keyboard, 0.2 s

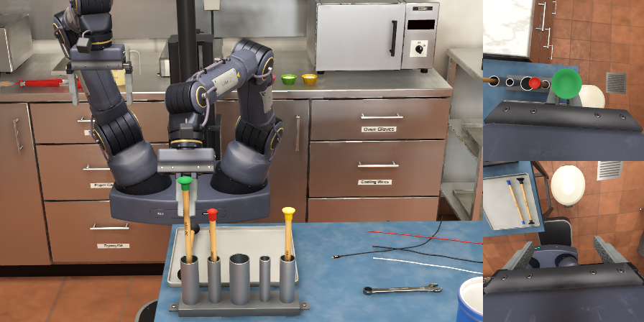R -316 471 1428, 0 100 0, -100 0 1, 110. L -115 616 1167, 0 86 -52, -100 0 0, 11. Base. Camera 847, 0 40 92, 100 1 0

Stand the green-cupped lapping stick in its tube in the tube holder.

L> f31 x11
